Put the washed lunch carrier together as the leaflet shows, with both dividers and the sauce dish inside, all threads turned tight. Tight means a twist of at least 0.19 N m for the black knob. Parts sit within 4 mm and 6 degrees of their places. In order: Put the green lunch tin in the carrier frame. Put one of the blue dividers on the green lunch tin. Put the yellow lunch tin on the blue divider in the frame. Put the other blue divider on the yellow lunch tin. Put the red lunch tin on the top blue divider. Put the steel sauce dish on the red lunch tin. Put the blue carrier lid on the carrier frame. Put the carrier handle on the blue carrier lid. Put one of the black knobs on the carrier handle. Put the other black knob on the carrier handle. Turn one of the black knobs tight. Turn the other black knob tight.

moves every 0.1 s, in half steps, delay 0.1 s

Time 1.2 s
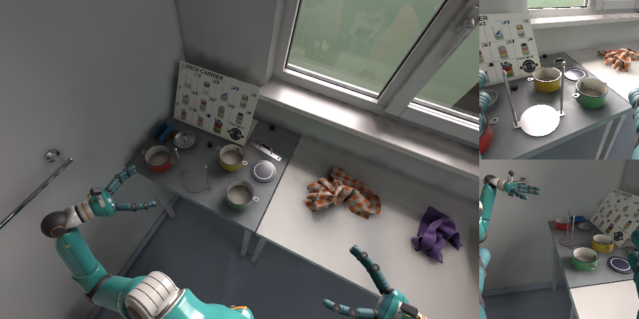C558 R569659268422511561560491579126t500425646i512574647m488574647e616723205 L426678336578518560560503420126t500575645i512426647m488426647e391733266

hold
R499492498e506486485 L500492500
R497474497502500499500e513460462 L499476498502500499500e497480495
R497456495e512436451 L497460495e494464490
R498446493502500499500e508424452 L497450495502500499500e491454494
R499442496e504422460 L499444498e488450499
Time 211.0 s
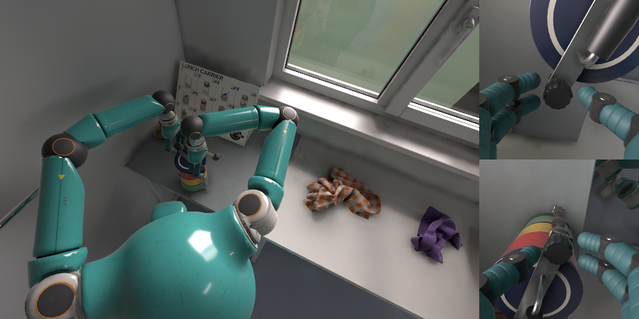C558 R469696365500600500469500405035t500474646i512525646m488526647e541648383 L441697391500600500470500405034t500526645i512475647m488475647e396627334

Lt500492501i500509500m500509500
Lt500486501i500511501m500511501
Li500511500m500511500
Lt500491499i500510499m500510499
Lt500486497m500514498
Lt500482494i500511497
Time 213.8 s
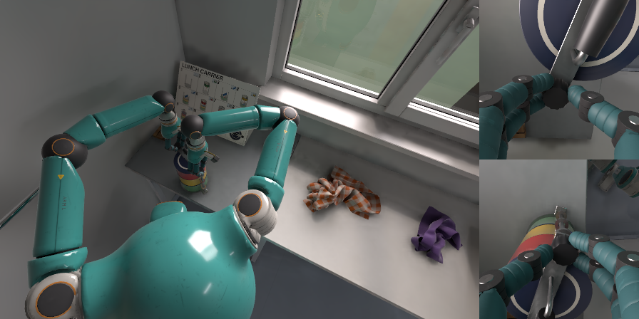C558 R469696365500600499449500414015t500487646i512518649m488520650e541648383 L441696391500600501449500414016t500517647i512486648m488482650e395628334

R500502502502536500500t500500499 L501502496498538500500t500482495i500514497
R498500504502524500500t500499499 L503502494498524500500t500479492i500518494
Rm500481494 Lt500476489i500519492
R499500508502504500500t500504497i500489496
Rt500509496i499492497 L505504495498502500500
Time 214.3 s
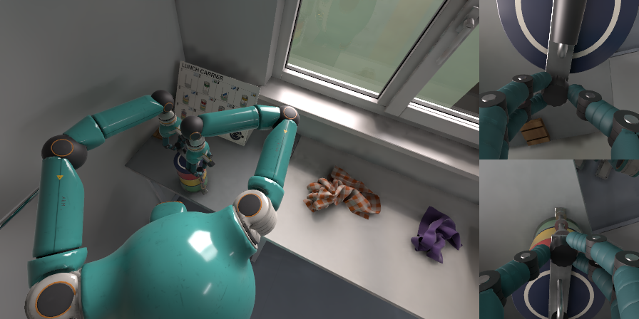C558 R469696364500600499433500426016t500483646i512514648m488518650e542647383 L441696391500600500433500426015t500515648i512485650m488482650e395629334

R499500510502504500500t500513495i499493497 L505504495498504500500t500496497
R499500510502514500500 L505502495498514500500t500494495
R499500510502524500500 L505502495498524500500t500492493
R497500510502530500500t500507499 L505502491498530500500t500488492m501511496
R496498512502530500500t500510499m500482494 L506502489498530500500t500482490m501509497e500498498
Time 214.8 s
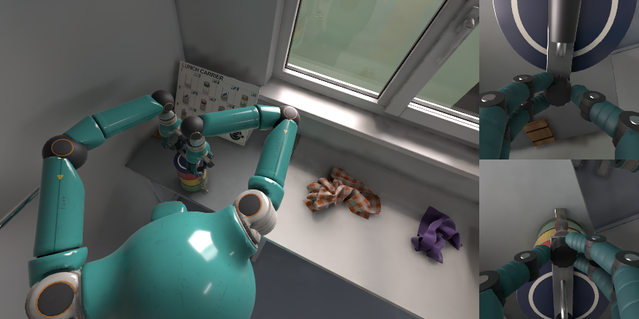C558 R470696364500600499425500434015t500484646i512514648m488520650e542647383 L441696392500600501426500433016t500519646i512486649m488486649e394630334

R494498511502518500500t500512499i500494498 L506502489496520499500t500476489i499518493m501508497
Rt500515497i500496498
R497500508t500518494i499498499 Lt500479491i500507497m500514496
Rt500520491 Li499505498m500516495
Rt500509496i500498499m500486496 Lt500486494i499503499m500513496
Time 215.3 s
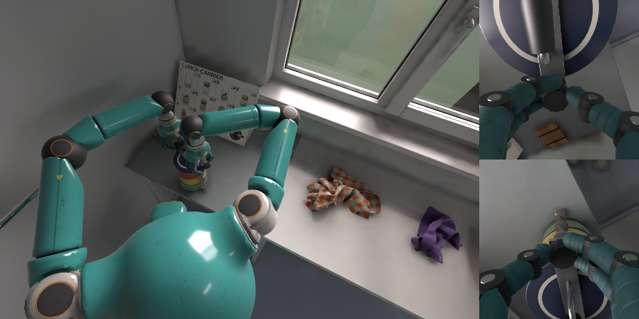C558 R470696365501600499419500442014t500486648i512513648m488520650e542647382 L440697391500600500419500442011t500514644i512494647m488480650e394629334

R496500503t500502499i500499500m500494499 L506500497t500495499i500501500m500505499
R496500501t500498501i500500499m500499500 L504500497t500501500i500500499m500499500
R498500502t500497501i500502500m500501500 L502502498t500502500i500498500m500498500
R498500500t500496500i500504500m500503500 L500502500t500503499i500497499m500497499
Rt500496499i500505500m500504499 Lt500504499i500496500m500496499
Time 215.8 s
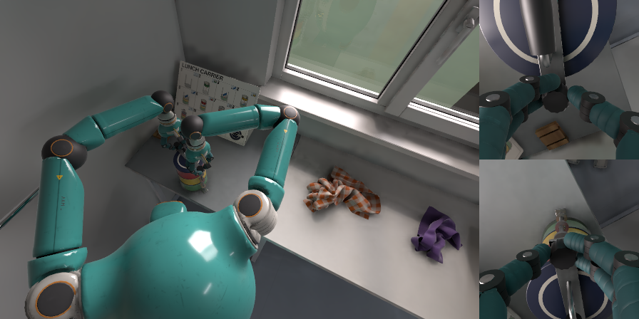C558 R470696364500600500419500442018t500483649i512513647m488522650e542647383 L441697391500600499418500442015t500517645i512492647m488478651e394630334

R500498502t500490498i500512499m500507497 L500498502t500512500i500483500m500491497
R500488502t500491498i500516499m500505497 L500488502t500510501m500495497
R500474500i500511499m500502498 L500474500t500505501m500499498
R500460498t500498499i500503500m500499499 L498460500m500502499
R501452494500502500500i500498500 L494452497
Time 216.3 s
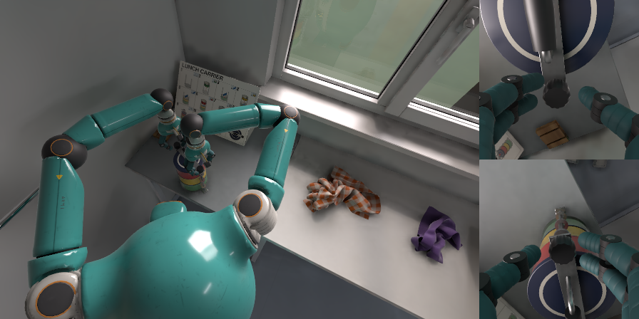C558 R469692364500600500419500442038t500473646i512528647m488527647e541644382 L441693391500600499418500442036t500527645i512476647m488472647e394628334

R504452482m500498499 L483450492m500502499
R506456469i500498500 L468454486
R508464453 L456464480e458468478
R509470445e492470497 L450472477
R510480455t500501500e495474495 L458480480
